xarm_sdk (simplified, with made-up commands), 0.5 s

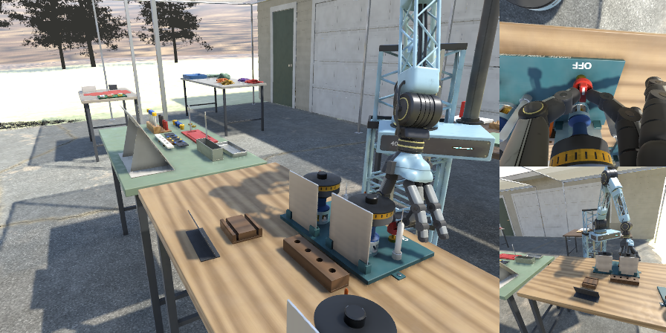R 574 -55 935, 18 -6 -98, 65 75 7, 8, tips 0 -16 175, 30 107 171, 0 15 177, -30 98 175. Base. Camera 1430 -121 1362, -88 -34 -33, -36 93 -3
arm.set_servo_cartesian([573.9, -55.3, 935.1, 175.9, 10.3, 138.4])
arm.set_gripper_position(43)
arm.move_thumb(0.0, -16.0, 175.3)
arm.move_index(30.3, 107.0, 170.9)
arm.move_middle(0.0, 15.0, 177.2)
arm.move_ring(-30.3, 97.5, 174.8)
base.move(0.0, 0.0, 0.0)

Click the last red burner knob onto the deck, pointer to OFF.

arm.set_servo_cartesian([574.4, -56.3, 932.9, 176.3, 9.8, 138.0])
arm.set_gripper_position(0)
arm.move_thumb(0.0, -5.5, 171.4)
arm.move_index(30.3, 106.7, 171.1)
arm.move_middle(0.0, 0.8, 171.9)
arm.move_ring(-30.3, 94.1, 175.9)
